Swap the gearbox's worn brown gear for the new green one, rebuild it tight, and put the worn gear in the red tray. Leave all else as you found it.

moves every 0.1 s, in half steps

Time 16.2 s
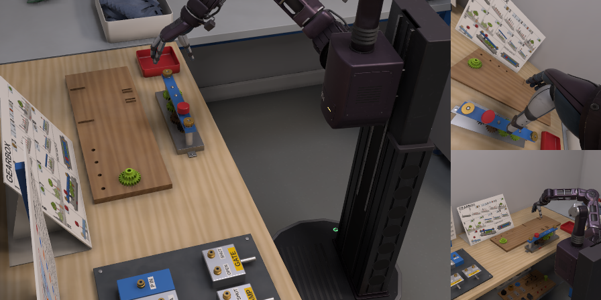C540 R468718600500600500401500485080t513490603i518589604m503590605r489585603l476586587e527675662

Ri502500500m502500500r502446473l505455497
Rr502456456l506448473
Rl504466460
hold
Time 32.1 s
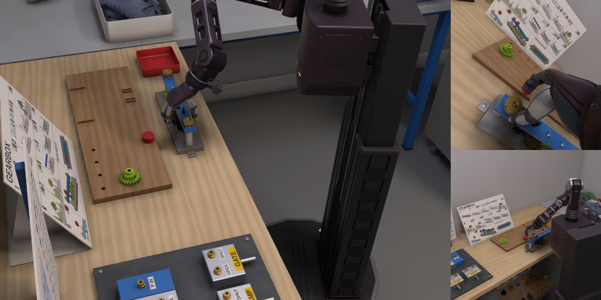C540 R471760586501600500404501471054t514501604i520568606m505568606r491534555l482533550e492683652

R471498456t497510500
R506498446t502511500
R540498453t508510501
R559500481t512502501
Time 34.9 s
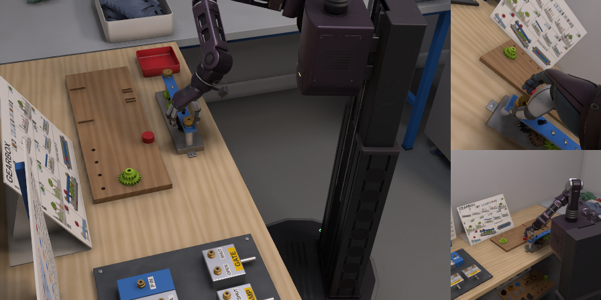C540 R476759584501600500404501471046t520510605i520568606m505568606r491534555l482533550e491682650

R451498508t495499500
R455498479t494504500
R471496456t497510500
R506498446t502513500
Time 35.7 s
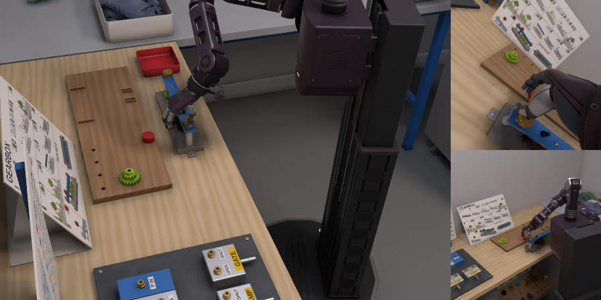C540 R475759578501600500404501471036t517520604i520568606m505568606r491534555l482533550e490683646

R491500546t502490501e509508547
R464500530t498493500e507508534
R451498508t495498500e503506516
R457498478t494504500e496502482
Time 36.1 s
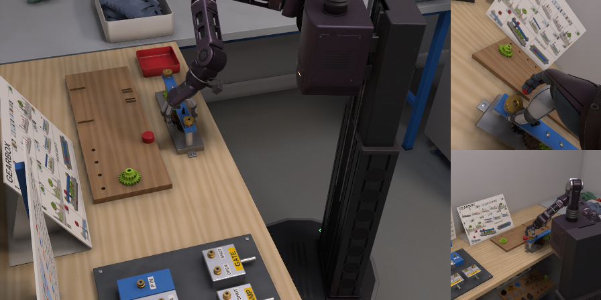C540 R471759586501600500404501471055t517500604i520568606m505568606r491534555l482533550e492685653

R472498456t496510500
R507498444t502512500
R541498445t508509501
R562500473t511500501
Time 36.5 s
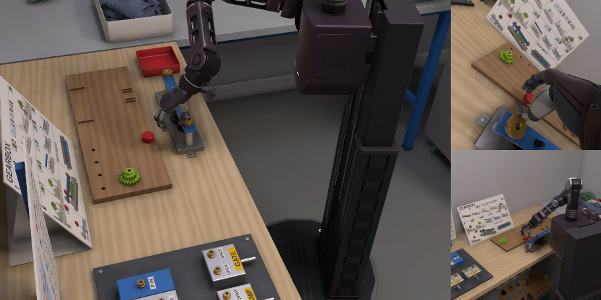C540 R470759578501600500404501471035t509520603i520568606m505568606r491534555l482533550e490685646

R562500509t507493501e502490499
R539494535t501495500e507480519
R519492540t498496500
R507494528
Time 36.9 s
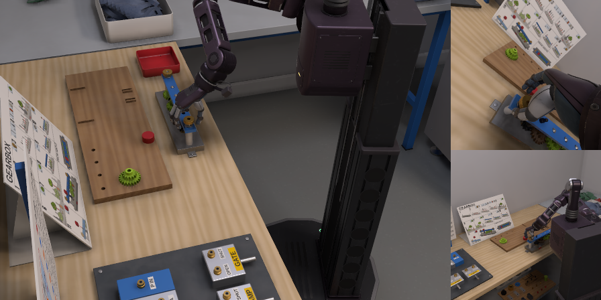C540 R479758582500600500404500471043t514512604i520568606m505568606r491534555l482533550e491682649

hold
hold
hold
hold
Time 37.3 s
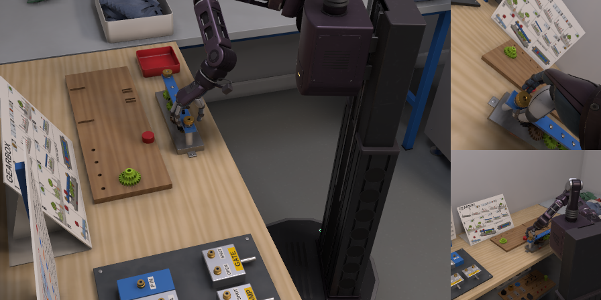C540 R479758584500600500404500471044t513511604i520568606m505568606r491534555l482533550e491682650

R501500497t500505500i500495499m500494499
R501502497
Ri500495500
R502500499501500502500t500504500i500496500m500495500
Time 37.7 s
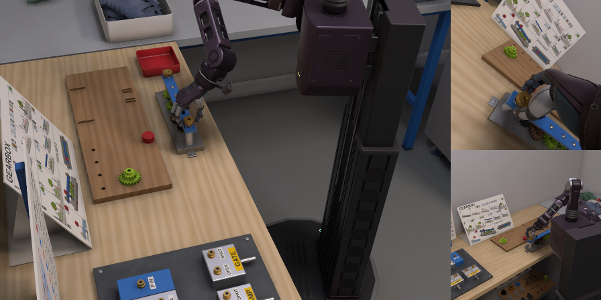C540 R479758584500600500404500471034t513515604i520563605m505563605r491534555l482533550e491682650

R502498499t500504500i500496500
Ri500496500m500496500
Rt499504500i500496500m500496500
Rt499504500i500496500m500496500
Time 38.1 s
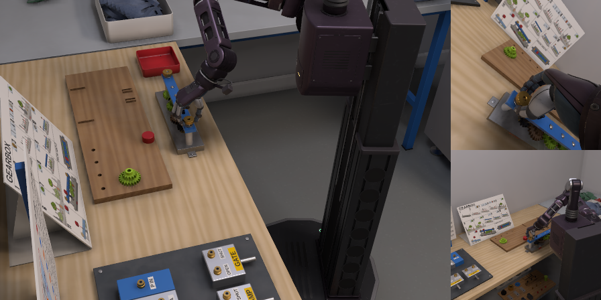C540 R479758584500600500404500471026t513519604i520558605m505558605r491534555l482533550e491682650

Ri500496500m500498500
Rt500499500i500498500m500501500
Rt501507499m500497499
Rt501514497i499495499m500493498r500500498l500500498
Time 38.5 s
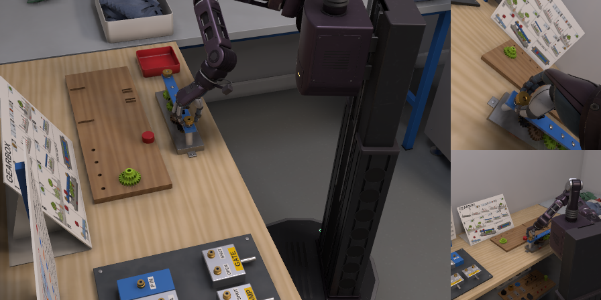C540 R479758584500600500404500471024t513520605i520557605m505558605r491534555l482533550e491682650

R501496497t501516496i499494498m500492497l501500498
R501492497t501512497i499495499m499494498r500500498
R501488497t501513497i499493499m499492498r500500498l501501498
R502484499r500500498
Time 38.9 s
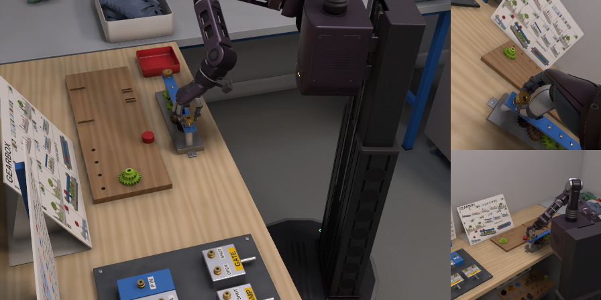C540 R479756584500600500404500471023t513521605i520557606m505557605r492534552l482533547e492681650

R502478499i499493498r500500498l500500498
R503474496t501514496m500492497r500500498l500500498
R505468482t501516496i499493498m500491497r500500498
R509466463t501518495i499492498r500500498l500500498
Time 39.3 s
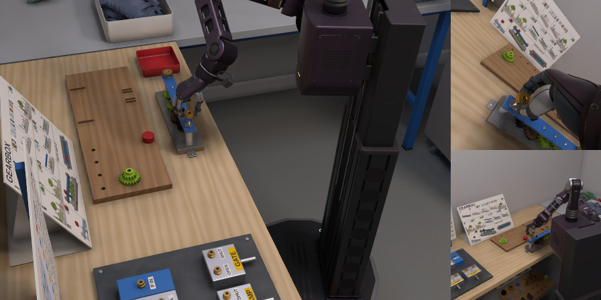C540 R479751582500600500404500471022t513521605i520556605m505557605r492534550l482534545e492678650

R512478432m500490496r500501498l500501498
R516504411r500501498
R515544420
R511580444
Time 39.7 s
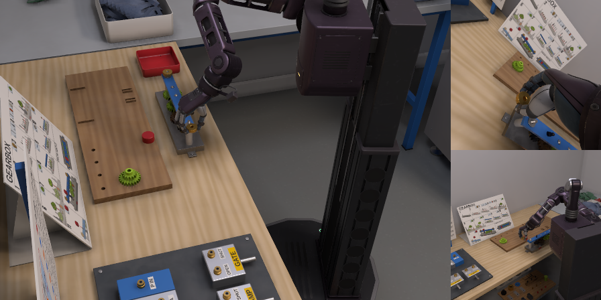C540 R482755567500600501404500471022t513521605i520556605m505556605r492535548l482535543e490679635

R507602472
R504606489t501518494r500501499
R504598498
R504584500
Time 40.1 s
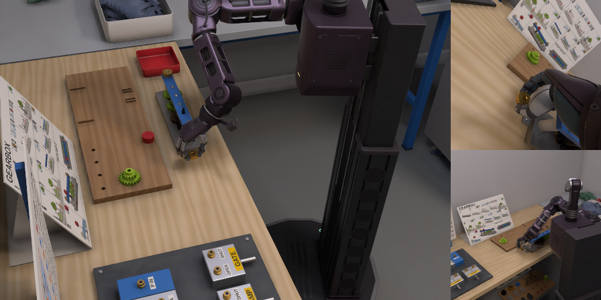C540 R482775564500600501404500471022t513521604i520556605m505556605r492536547l482535543e489695628

R503556501
R502532499
R500512500
R502506499
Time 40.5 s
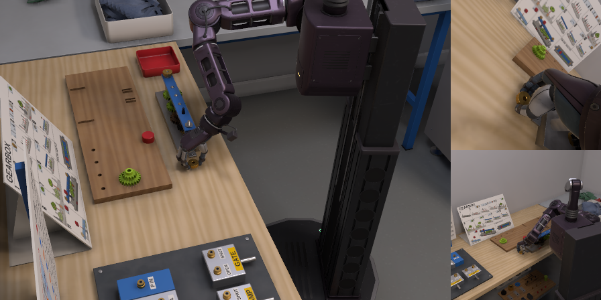C540 R482781564500600500404500471022t513521604i520556605m505556605r492536547l482535543e489702627

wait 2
Rt500509498i499496499m500495498
R502500499t500499500i500499500m500499500
R502498499t500498500i500502500m500502500
R500494500t500496500i500505500m500504500
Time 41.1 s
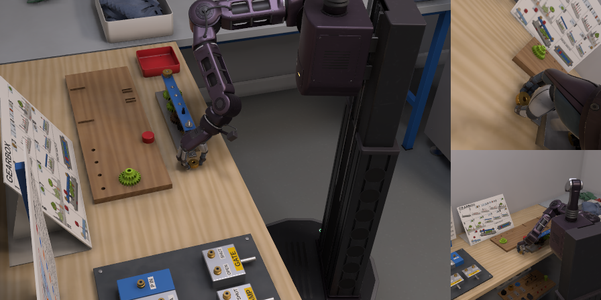C540 R482781564500600500404500471025t513519604i520556605m505557605r492536547l482535543e489702627

R500480500t500491500i500512500m500511500r500500501l500500501
R503462501t500491500m500510500r500499504l501498502e498466501
R502438504t500494500m500507500r500499503l500499504
R497414512t500499500i500502500m500502500r500498505l500499503
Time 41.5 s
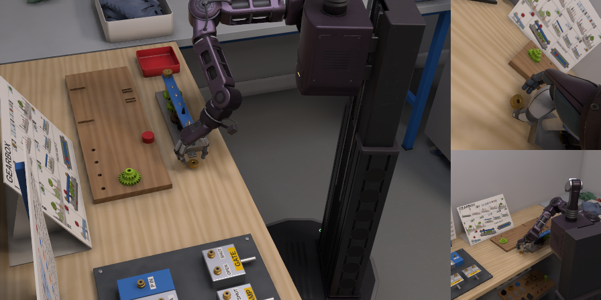C540 R482774564500600500404500471044t513511604i520568605m505568605r492535550l482533545e489696628

R492402530r500500503
R488402550r500501503l500500501
R483412572r500500502l500500501
R477426588r500499502l500500501
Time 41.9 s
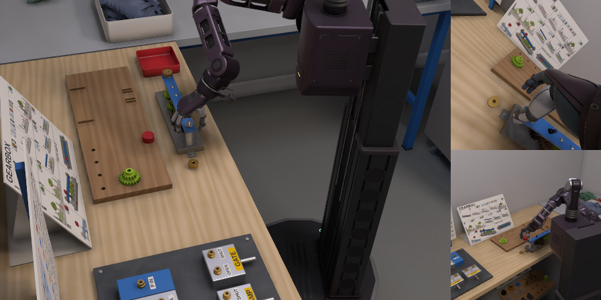C540 R479755574499600500404499471044t513511604i520568606m505568605r492535554l482533547e490680641

R474444600l500500501
R471458607l500500501
R472474608l501500502e548474610
R471484611
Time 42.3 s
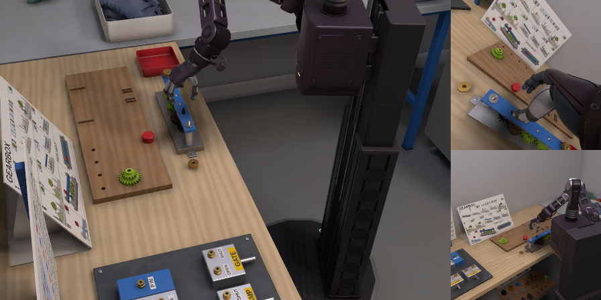C540 R474746596500600500404500471044t513511604i520568606m505568605r492534555l482533549e498672664

R471492611
R471498611e564518603
R471506611e566536597
R471512611e569548589
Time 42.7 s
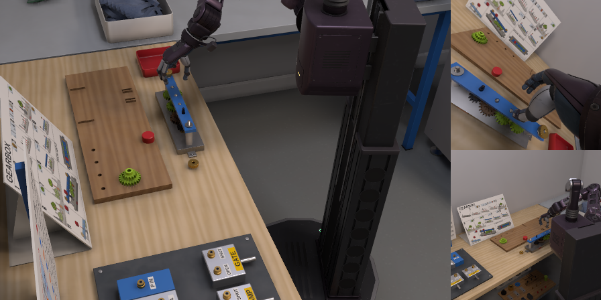C540 R467745619500600500404500471044t513511604i520568605m505568605r492534555l482533550e511675685

R471520613e570546578
R472526606e561548560
R476534591
R482536566
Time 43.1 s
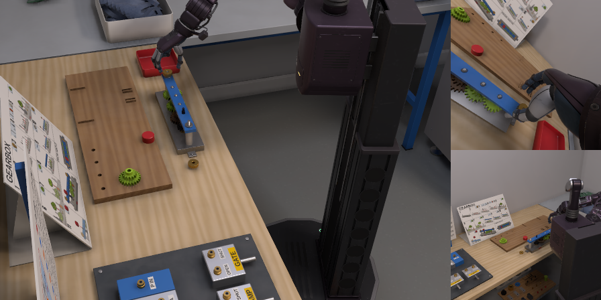C540 R461751641500600500404500471044t513511604i520568606m505568605r492534555l482533550e523685698

R490524536
hold
hold
hold
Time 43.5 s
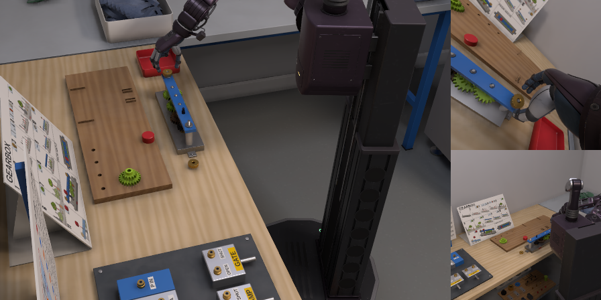C540 R460754646500600500404500471044t513511604i520568606m505568605r492534555l482533550e525686700

hold
R501516497
R496532497
R480532500
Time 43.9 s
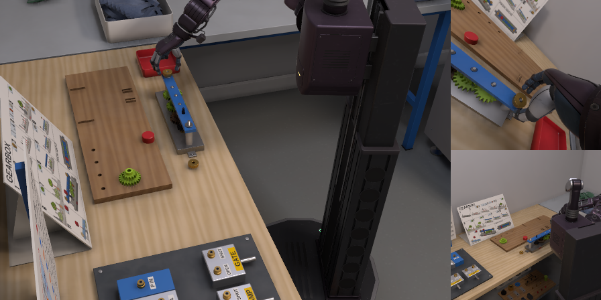C540 R460757646500600500404500471044t513511604i520568606m505568605r492534555l482533550e524688699

R462518504
R453506504
R453500498e477510484
R461498479t502507500
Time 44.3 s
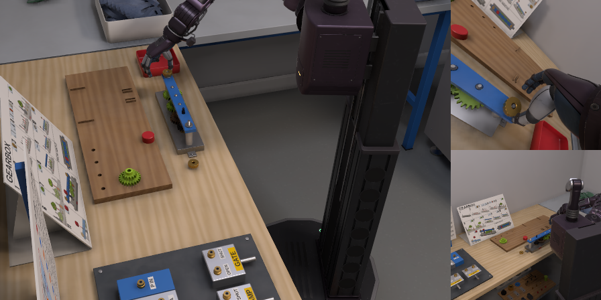C540 R452760647500600500404500471050t509505604i520568606m505568605r492534555l482533550e519689696

R476500458t504508500
R507498450t507508501
R541498456t509505501
R558498486t509498501
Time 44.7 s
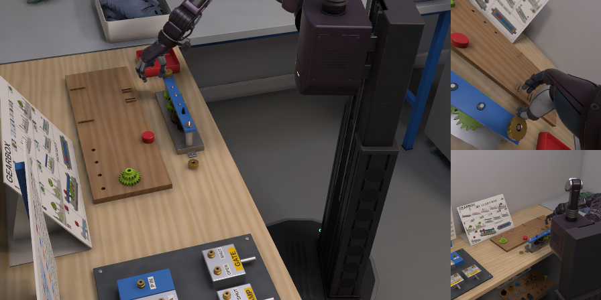C540 R451760639500600501404500470037t512518604i520568606m505568605r492534555l482533550e516690693

R550498521t505495500
R520500542t500495500
R489500543t497496500
R463500529t494498500
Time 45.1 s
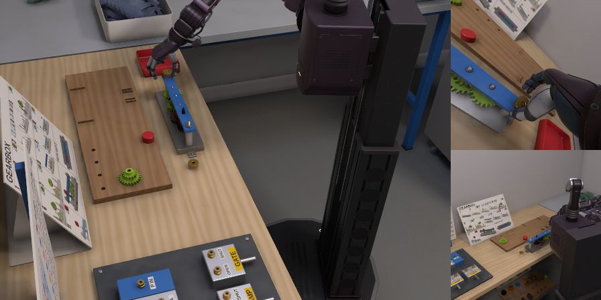C540 R456760646500600500404500471047t519508605i520568605m505568605r492534555l482533550e522691698

R451498508t493503500
R455498479t494508500
R472496456t498510500
R508496447t502508500e482494484
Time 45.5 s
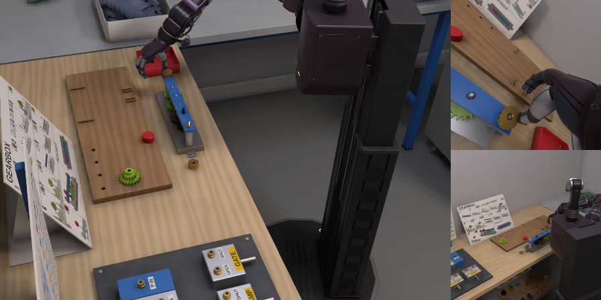C540 R448760645500600500404500471045t505510604i520568606m505568605r492534555l482533550e517690694

R541498456t507505500
R557500484t509499501
R551500518t508491501
R520500542t502489501
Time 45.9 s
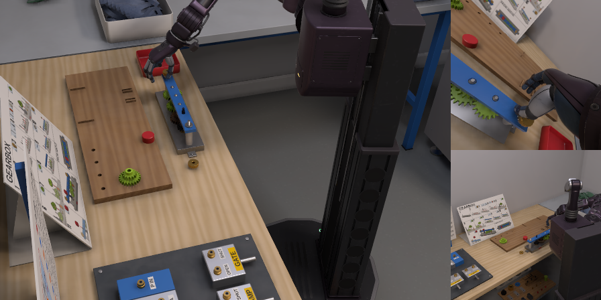C540 R456759641500600501404500471037t516518604i520568606m505568605r492534555l482533550e519690696

R488500545t499491500
R463500529t496495500
R449500509t493500500
R455498479t493506500
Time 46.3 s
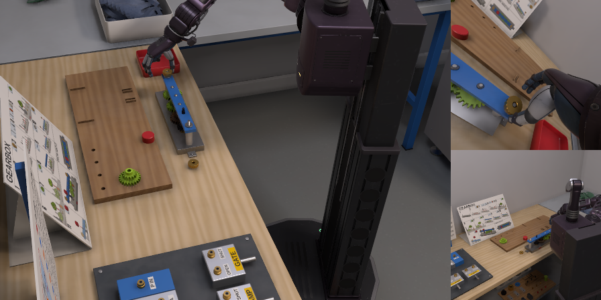C540 R452760648500600500404500471054t513501604i520568605m505568605r492534555l482533550e520690696

R471498456t498510500
R507498448t503511500
R540496454t509509501
R558498482t512501502
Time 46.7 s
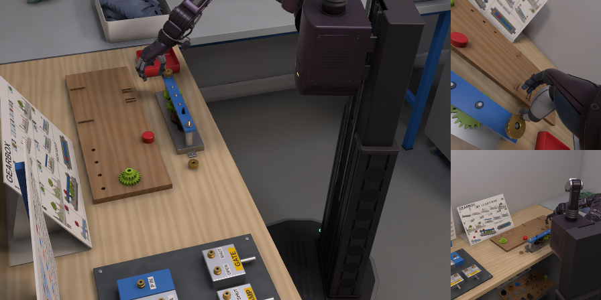C540 R450759640500600500404500470034t506521602i520568605m505568605r492534555l482533550e516690693

R553502515t510492502
R521502541t504491501e531496523
R488500545t501493500
R461498530t497495500
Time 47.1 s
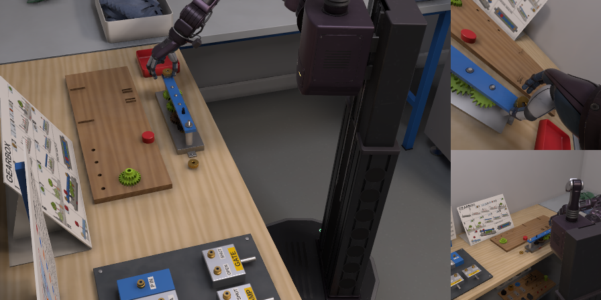C540 R456759646500600500404500471047t521508605i520568606m505568605r492534555l482533550e522690697

R451498508t494501500
R455498479t493507500
R471498456t497512500
R506496446t502513500
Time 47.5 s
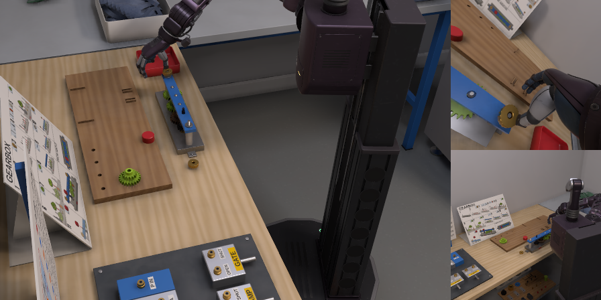C540 R449760645500600501404500471050t505505603i520568606m505568605r492534555l482533550e517690694

R539496451t508510501
R555498481t512502501
R552502516t510493502
R521500541t504492501
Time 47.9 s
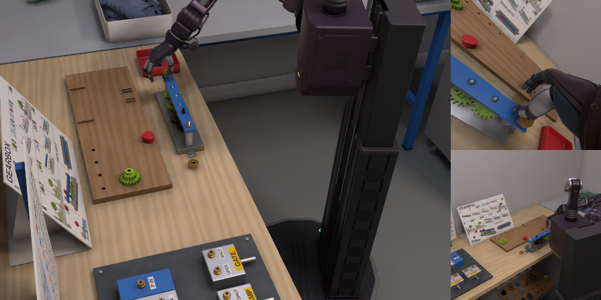C540 R456759641500600501404500471037t516518604i520568606m505568605r492534555l482533550e519690696

R488500545t500493501
R461498530t496495500
R449498509t493500500
R454496477t493507500e465488472
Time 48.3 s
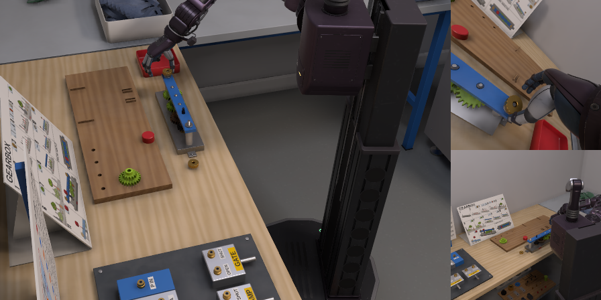C540 R452759648500600500404500471054t515501604i520568606m505568605r492534555l482533550e520690696

R470496455t497512500
R506496446t502512500
R540498453t508509500
R558498482t510501501
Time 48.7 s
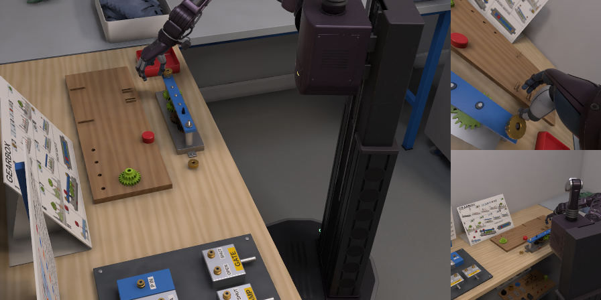C540 R451759640500600500404500470033t507522603i520568606m505568605r492534555l482533550e516689693

R552500517t508492502
R520500542t503491501
R487500544t500493501
R461500530t495495500
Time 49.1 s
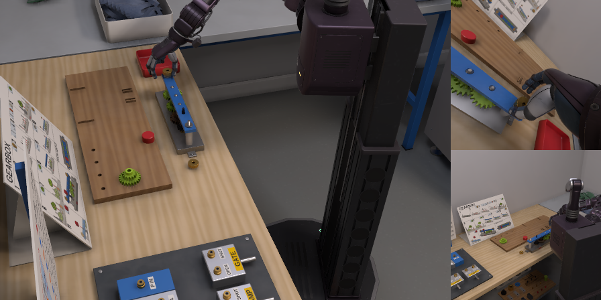C540 R456759645500600500404500471046t521509605i520568605m505568605r492534555l482533550e522690697

R449498509t492501500
R453498480t492507500
R472498456t496512500
R508498446t502512500
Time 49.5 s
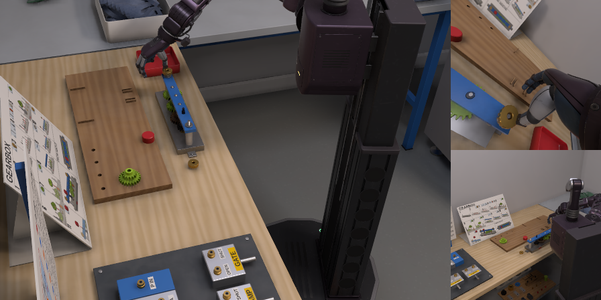C540 R448759645500600501404500471048t505507604i520568606m505568605r492534555l482533550e517690694

R540496453t507509500e500498500
R555498481t511501501
R552500516t510491502
R524502542t505488502
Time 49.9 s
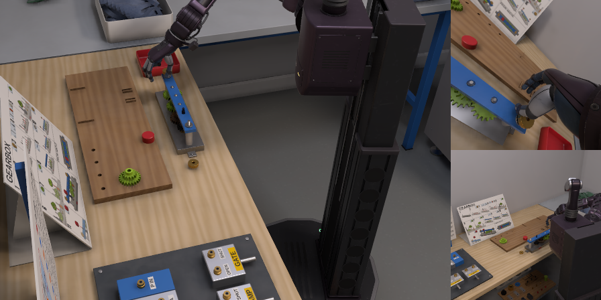C540 R456759640500600501404500471035t516520604i520568606m505568605r492534555l482533550e519690696

R491502546t500489501
R461500530t496494500
R449498504t495500500
R456498477t497504500
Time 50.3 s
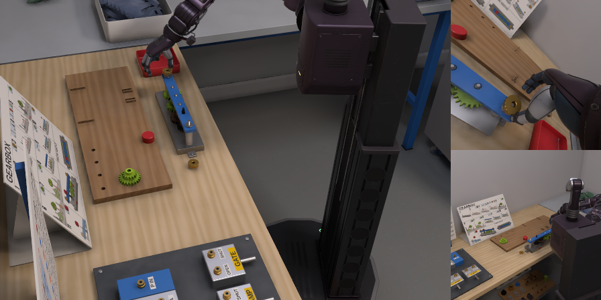C540 R451759648500600500404500471050t512505604i520568606m505568605r492534555l482533550e520689696

R476498454t501506500
R512496446500500500500
R544498453t505502500
R559498483t504498500
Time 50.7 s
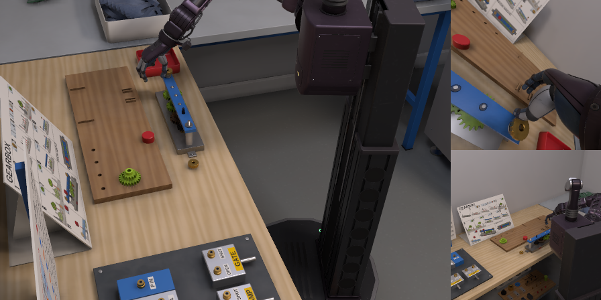C540 R452759639500600500404501471042t513513604i520568606m505568605r492534555l482533550e516690693

R552498513t501498500e535498528
R536496534t499499500
R519492535
R507492523t499499500
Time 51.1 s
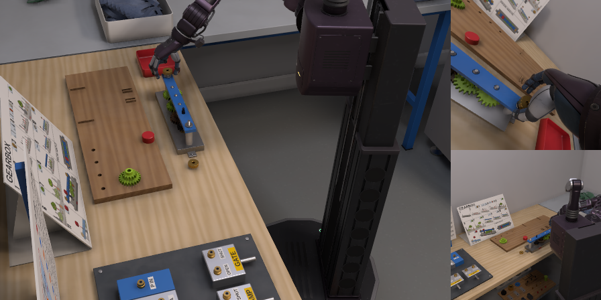C540 R459758644500600500404500471043t513512604i520568606m505568605r492534555l482533550e523689698

hold
R502500499
hold
hold
R502500499t500505500i500495500m500495500
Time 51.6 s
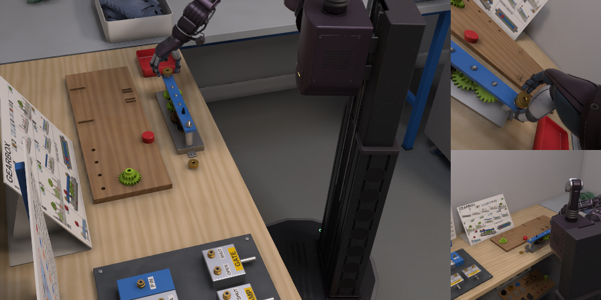C540 R460758646500600500404500471044t513511604i520568606m505568605r492534555l482533550e524689699

hold
R502500499i500495500m500495500
R502500499t500504500i500494500m500495500
Rt500504500i500494500m500495500
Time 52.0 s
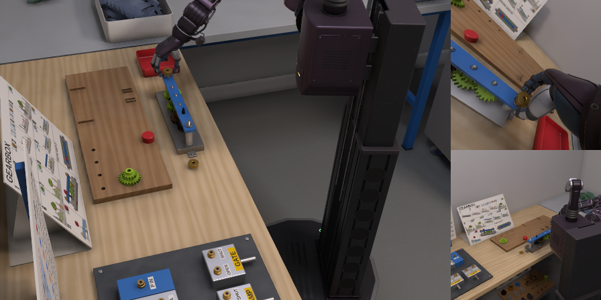C540 R460758646500600500404500471033t513516604i520562606m505562606r492534555l482533550e524689699

Ri500494500m500494500
Rt499504500i500494500m500494500
Rt499504500i500494500m500494500
Rt500502500i500497499m500498499
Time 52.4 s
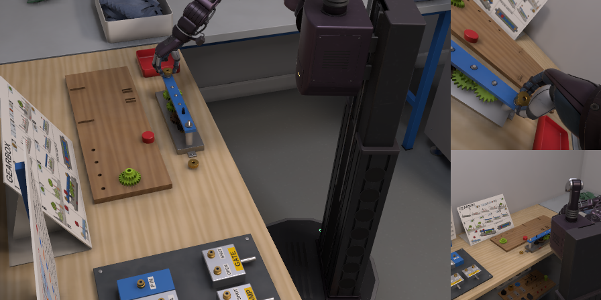C540 R460758646500600500404500471025t513519605i520556606m505556606r492534555l482533550e524689699

Rt501509498i499495498m500496498r500500499l500500499
Rt502516495i499493497m500493496r500500497l500500498
Rt502518495i498491497m500492496
R501494497t502518495i499490497m499490496l500500498
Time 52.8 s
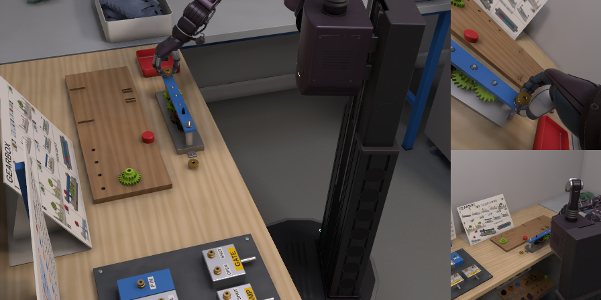C540 R460758646500600500404500471023t513521604i520556605m506556605r492534553l482533548e524689699

R501490497t501512498i499492499m499493498r500500498l501500498
R502486499r500500498
R502484499i499493498r500500498l500500498
R502480499t500513497r500500498l500500498
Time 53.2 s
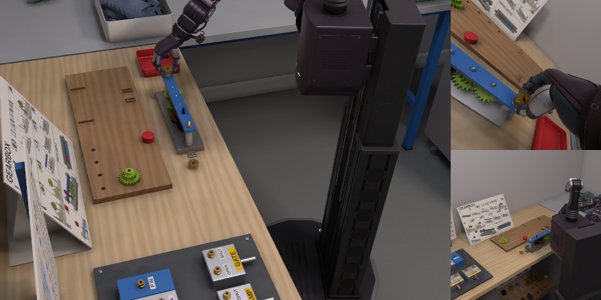C540 R460756646500600500404500471023t513520605i520555606m505556605r492534551l483533546e525689700

R500474496
R488470488r500501498l500501498
R473470475
R449488458t502515496m500493498
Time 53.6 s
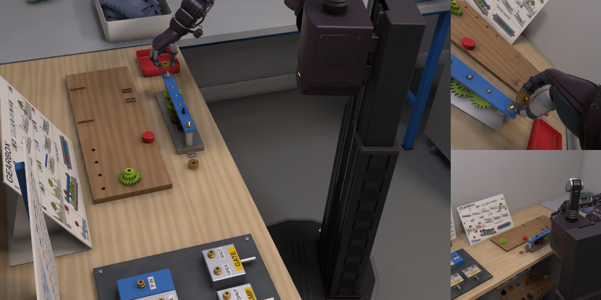C540 R457751644500600500404500471023t513520605i520555605m505555605r492534548l482534544e523686698

R432510444t502517495i498492498m500492497r499501499l500501499
R425536440t502519495i498491498m500491497
R432554444t502518495e432522435
R446572455i499490497r500501499e443538441
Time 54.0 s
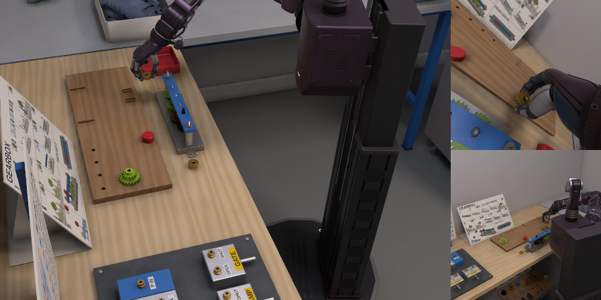C540 R443757633501600500404501471022t513520604i520555606m505556605r491535548l482535543e508688685

R459584464e456548448
R474584477
R488574488
R497552495
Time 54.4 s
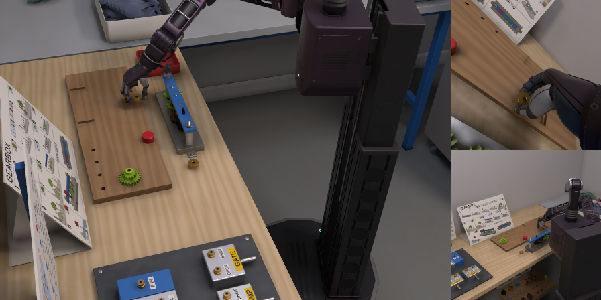C540 R436773628501600500404501471022t513520604i520555605m505555605r492536547l482535543e501697677

R501528497
R502512499t501515496i498492498m500493497
R502506499t501513497i499493498m500494498
hold
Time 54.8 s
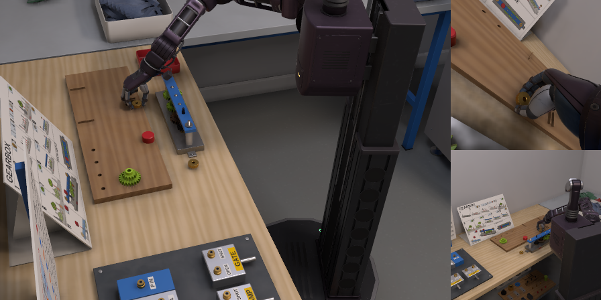C540 R436777628500600500404500471022t513520605i520555605m505555605r492536547l482535543e501700676

Ri499493498
Rt501516496i499492498m500493498
Rt501518495m500492497
Rt501519495i498491498
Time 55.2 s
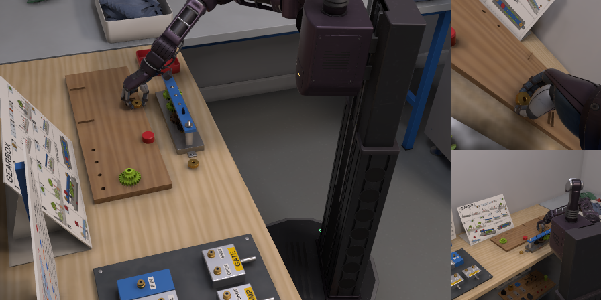C540 R436777628500600500404500471022t513520605i520555605m505555605r492536547l482535543e501700676

Rt501510498i499496499m500496499
R504500498t501500500i500500499m499500500
Rt500498500i500502500m500502500
R502498499t500496500i500504500m500504500
